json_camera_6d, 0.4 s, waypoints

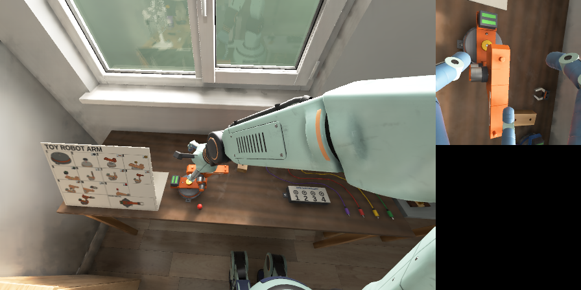R -72 67 577, -37 26 89, 45 -79 42, 101, tips 0 -59 147, 51 29 147, -51 29 146. Base. Camera 724, 0 -63 -78
{"arm": {"position": [-0.072, 0.067, 0.577], "rotation": [-0.814, -0.554, -0.177, 0.447, -0.791, 0.418], "gripper": 0.101, "thumb": [0.000, -0.059, 0.147], "index": [0.051, 0.029, 0.147], "middle": [-0.051, 0.029, 0.146]}, "base": [0.000, 0.000, 0.000]}

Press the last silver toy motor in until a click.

{"arm": {"position": [-0.069, 0.070, 0.585], "rotation": [-0.940, -0.330, -0.091, 0.248, -0.840, 0.483], "gripper": 0.101, "thumb": [0.000, -0.059, 0.147], "index": [0.050, 0.029, 0.147], "middle": [-0.051, 0.030, 0.146]}, "base": [0.000, 0.000, 0.000]}
